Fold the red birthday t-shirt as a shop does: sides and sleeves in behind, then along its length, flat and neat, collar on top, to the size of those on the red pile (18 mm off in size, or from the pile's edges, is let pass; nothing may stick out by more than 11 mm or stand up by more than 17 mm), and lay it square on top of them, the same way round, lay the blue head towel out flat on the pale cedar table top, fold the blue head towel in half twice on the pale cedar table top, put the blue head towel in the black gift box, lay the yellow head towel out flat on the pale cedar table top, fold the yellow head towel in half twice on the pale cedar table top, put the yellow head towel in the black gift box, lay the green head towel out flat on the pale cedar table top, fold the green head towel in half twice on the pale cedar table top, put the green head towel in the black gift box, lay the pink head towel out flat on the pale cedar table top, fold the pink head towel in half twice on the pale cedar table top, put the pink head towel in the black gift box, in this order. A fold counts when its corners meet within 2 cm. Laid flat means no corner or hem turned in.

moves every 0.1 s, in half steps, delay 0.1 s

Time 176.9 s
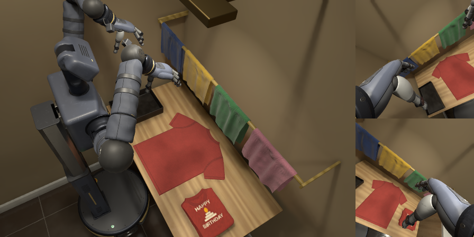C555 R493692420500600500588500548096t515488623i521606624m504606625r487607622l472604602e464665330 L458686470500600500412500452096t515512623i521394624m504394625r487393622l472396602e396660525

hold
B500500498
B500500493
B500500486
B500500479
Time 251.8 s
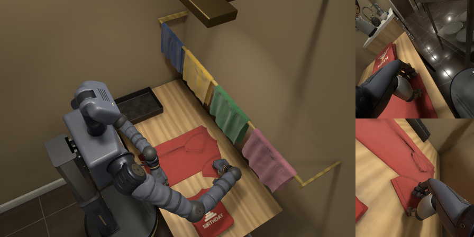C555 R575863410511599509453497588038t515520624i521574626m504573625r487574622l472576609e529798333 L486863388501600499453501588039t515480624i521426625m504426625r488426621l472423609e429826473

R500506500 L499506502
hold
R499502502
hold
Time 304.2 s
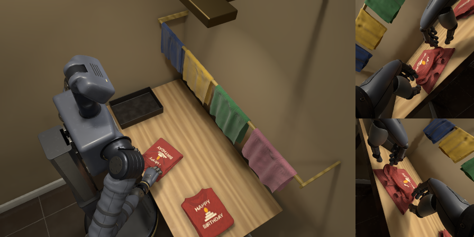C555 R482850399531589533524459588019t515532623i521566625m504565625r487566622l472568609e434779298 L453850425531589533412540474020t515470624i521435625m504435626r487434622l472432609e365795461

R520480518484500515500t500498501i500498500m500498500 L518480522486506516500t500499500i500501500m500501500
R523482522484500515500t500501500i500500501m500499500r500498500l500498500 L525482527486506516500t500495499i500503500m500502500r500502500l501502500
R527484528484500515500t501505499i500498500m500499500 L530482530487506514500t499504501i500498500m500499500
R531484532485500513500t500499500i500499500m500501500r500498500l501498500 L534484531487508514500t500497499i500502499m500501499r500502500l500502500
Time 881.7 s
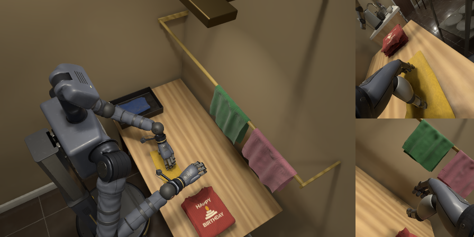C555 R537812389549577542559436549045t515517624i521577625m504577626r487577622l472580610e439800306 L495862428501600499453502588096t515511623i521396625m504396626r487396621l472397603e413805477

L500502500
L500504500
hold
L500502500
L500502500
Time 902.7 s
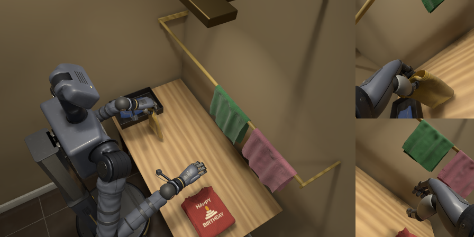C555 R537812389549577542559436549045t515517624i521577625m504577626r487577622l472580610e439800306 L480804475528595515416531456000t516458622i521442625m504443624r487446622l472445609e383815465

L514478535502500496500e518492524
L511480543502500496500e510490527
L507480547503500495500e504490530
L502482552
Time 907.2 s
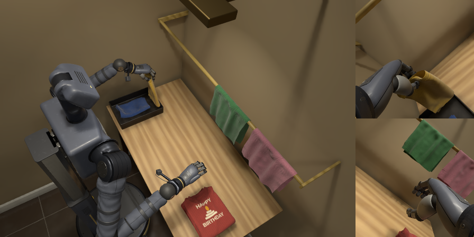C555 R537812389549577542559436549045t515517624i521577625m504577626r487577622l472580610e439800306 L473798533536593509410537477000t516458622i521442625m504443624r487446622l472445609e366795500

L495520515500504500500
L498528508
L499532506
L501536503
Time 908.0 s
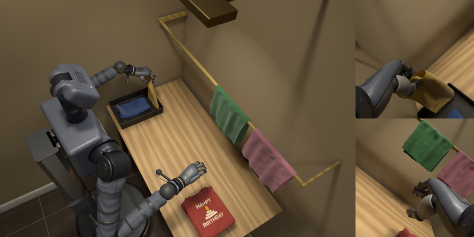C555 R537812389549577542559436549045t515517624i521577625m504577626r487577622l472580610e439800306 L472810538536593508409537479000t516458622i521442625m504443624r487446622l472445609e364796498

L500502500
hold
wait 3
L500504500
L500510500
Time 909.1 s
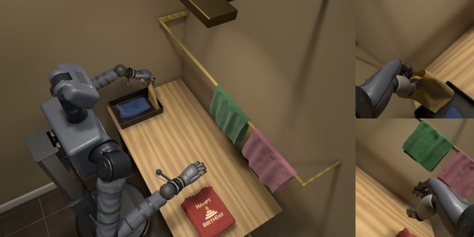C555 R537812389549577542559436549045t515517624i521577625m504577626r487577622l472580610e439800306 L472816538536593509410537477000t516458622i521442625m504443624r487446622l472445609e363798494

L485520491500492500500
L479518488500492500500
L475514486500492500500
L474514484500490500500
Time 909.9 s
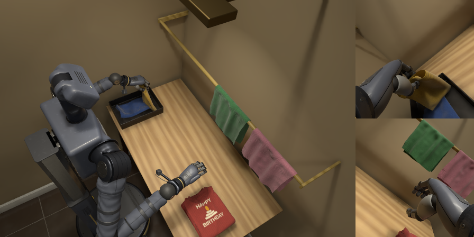C555 R537812389549577542559436549045t515517624i521577625m504577626r487577622l472580610e439800306 L462823532535593514414538467000t516458622i521442625m504443624r487446622l472445609e355803483

L479522488501496498500
L479522488501494498500
L479522488
L481522489500496500500
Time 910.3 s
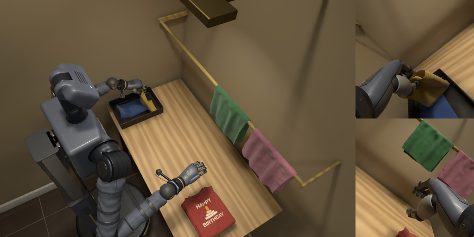C555 R537812389549577542559436549045t515517624i521577625m504577626r487577622l472580610e439800306 L458828530536592515415539464000t516458622i521442625m504443624r487446622l472445609e351804477

L481524489500496500500
L481524489500496500500
L479522488501496498500
L479522488503496499500
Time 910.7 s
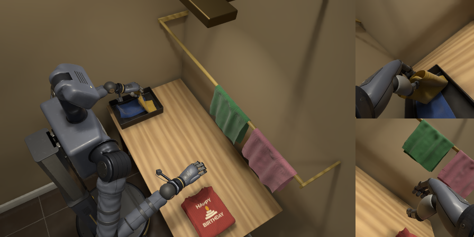C555 R537812389549577542559436549045t515517624i521577625m504577626r487577622l472580610e439800306 L454833527536592516416539462001t516458622i521442625m504443624r487446622l472445609e347804472

L481522489503496499500
L481524489
L479524488500496500500
L481524489501496498500
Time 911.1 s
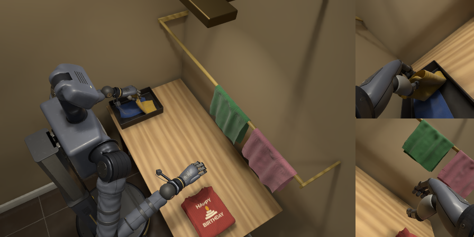C555 R537812389549577542559436549045t515517624i521577625m504577626r487577622l472580610e439800306 L450837525536592518417540461001t516458622i521442625m504443624r487446622l472445609e345804468

L481524489
L479524488501498498500
L479522488
L481522489501496498500
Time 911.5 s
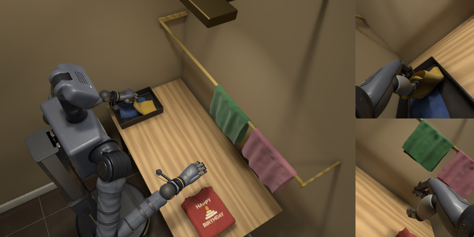C555 R537812389549577542559436549045t515517624i521577625m504577626r487577622l472580610e439800306 L446842523537591519419542459001t516458622i521442625m504443624r487446622l472445609e341803463

L481522489
L479524488501498498500
L480522491502500496500
L480524491502500496500
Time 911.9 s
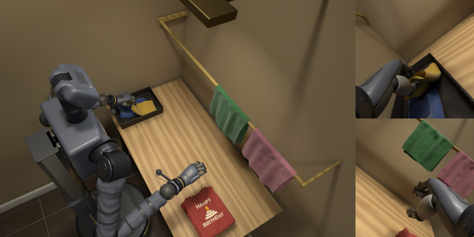C555 R537812389549577542559436549045t515517624i521577625m504577626r487577622l472580610e439800306 L441848520538590521420543458001t516458622i521442625m504443624r487446622l472445609e337801459

L482520492
L484518492501500498500
L490512493
L494508495501500498500
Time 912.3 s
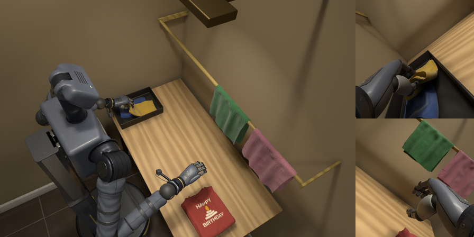C555 R537812389549577542559436549045t515517624i521577625m504577626r487577622l472580610e439800306 L438851518540589521421545458001t516458622i521442625m504443624r487446622l472445609e334799459

L496504498
hold
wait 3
L498502499499500502500
L495504497498500504500
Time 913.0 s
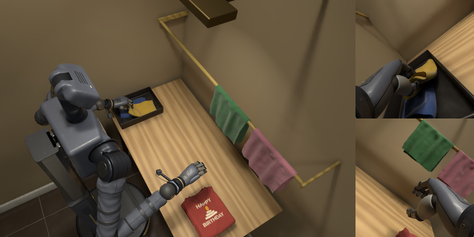C555 R537812389549577542559436549045t515517624i521577625m504577626r487577622l472580610e439800306 L437852518540589522421546459001t516458622i521442625m504443624r487446622l472445609e333799459

L494506495497500505500
L492508494495500506500
L490512493494500508500
L487514494493500510500
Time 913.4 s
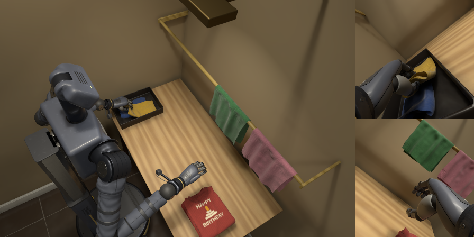C555 R537812389549577542559436549045t515517624i521577625m504577626r487577622l472580610e439800306 L436853517537591520420542458001t516458622i521442625m504443624r487446622l472445609e333799458

L489512495494500513500e509508485
L491510496493500515500e512512484
L492510494493500515500e511510490
L493508497494498513500e508506497
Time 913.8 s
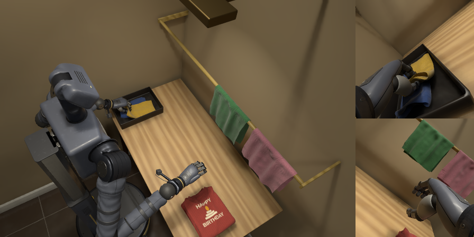C555 R537812389549577542559436549045t515517624i521577625m504577626r487577622l472580610e439799306 L433856516529595515416532456001t516458622i521442625m504443624r487446622l472445609e335800456

L495506497496498509500e505504498
L496504498496500505500
L498502499
L500500500499500502500
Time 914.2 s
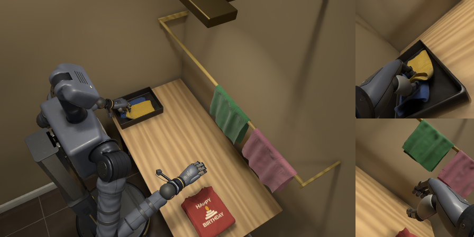C555 R537812389549577542559436549045t515517624i521577625m504577626r487577622l472580610e439800306 L432858515522597512415525454001t516458622i521442625m504443624r487446622l472445609e335801456

L500500500
hold
hold
hold
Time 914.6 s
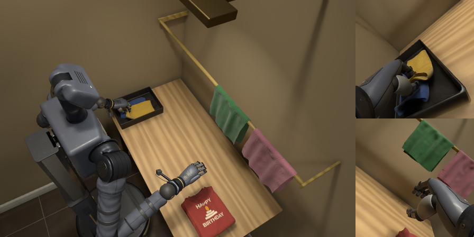C555 R537812389549577542559436549045t515517624i521577625m504577626r487577622l472580610e439800306 L432858515521597511415524454001t516458622i521442625m504443624r487446622l472445609e336801456

hold
L502498501499500502500
Lt501491496m500503499
L502498501499500502500t500495498i500506498m500502499r500499499l500499500
L501498503498500504500t500504501i500500499m500497501r500494499l500494500
L501496503498502504500t499510502i500496500m500495501r500492500l499491500
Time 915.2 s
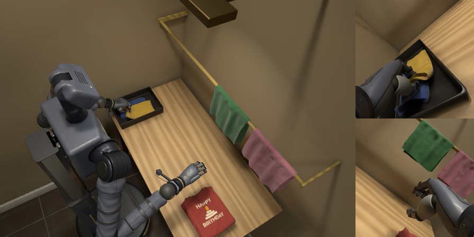C555 R537812389549577542559436549045t515517624i521577625m504577626r487577622l472580610e439800306 L432858515520597511414523454001t516458622i521442625m504443624r487445622l472444609e336801457

L502496501498502504500t499511503i500495501m500495501r500492500l500493500
L500496500498500504500t499511501i500493501m500494500r500493500l500493500
Lt500505500m500497500l501496500
L498498499498500504500t500505500i500495500m500495500r500495500l500494500
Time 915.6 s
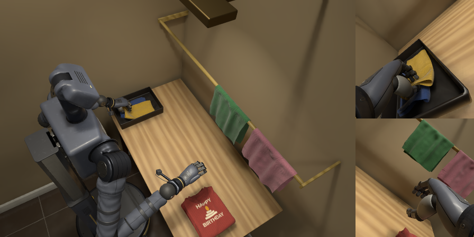C555 R537812389549577542559436549045t515517624i521577625m504577626r487577622l472580610e439800306 L432857516518598509413520454017t515469625i521437626m504437625r487437622l472435609e337802458

Li500497500m500497500l500497500
L496498498498500504500t500505500i500495500m500495500r500495500l500495500
L495498497498500504500t500503500i500497500r500497500l500497500
L493496497498500504500t500505500i500495500m500495500r500495500l500495500
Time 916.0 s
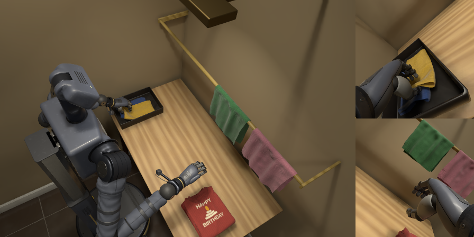C555 R537812389549577542559436549045t515517624i521577625m504577626r487577622l472580610e439800306 L431856515515599508413517454029t515475624i521431625m504431625r487430622l472429609e337802458

L491492496498500504500i500497500r500497500
L492488494498500504500t500504500i500496500m500496500r500496500l500496500
L494482495t500503500l500497500
L495480497
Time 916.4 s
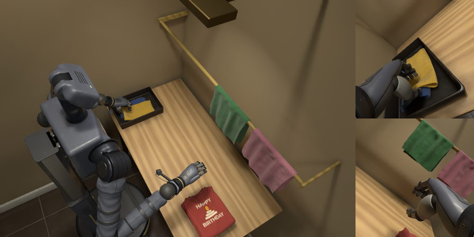C555 R537812389549577542559436549045t515517624i521577625m504577626r487577622l472580610e439800306 L430855514513599507413514454038t515479624i521427625m504426625r487426622l472424609e335801458

L498478499i500499500e496498498
L498478499e499500497
L498478499
L500480500
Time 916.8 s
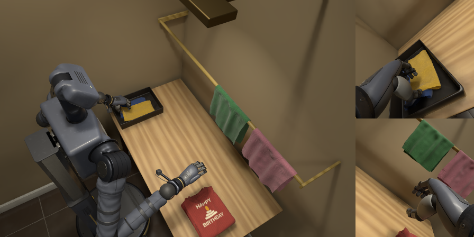C555 R537812389549577542559436549045t515517624i521577625m504577626r487577622l472580610e439800306 L429850514513599507413514454040t514481624i521425625m504426625r487425622l472423609e335800457

L500482500t501501500m500499500r501499500l500499500
L500486500
L500492500
L500496500
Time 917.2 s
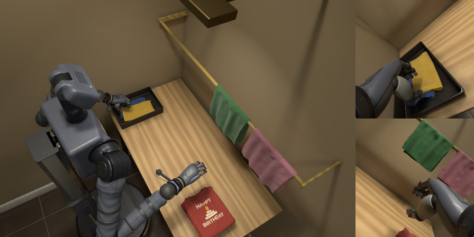C555 R537812389549577542559436549045t515517624i521577625m504577626r487577622l472580610e439800306 L429846514513599507413514454041t515481624i521425625m504425625r488424622l472422609e334800458

hold
hold
hold
L500492500499500502500
L502482501t500501500i500499500
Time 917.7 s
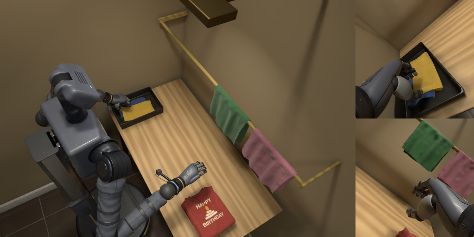C555 R537812389549577542559436549045t515517624i521577625m504577626r487577622l472580610e439800306 L429846514513599507413514454041t515481624i521425625m504425625r488424622l472422609e334800458

L505472503499500502500
L509464504i500499500m500499500r500499500l500499500
L512462508498500504500
L519462511498500504500t500501500i500499500
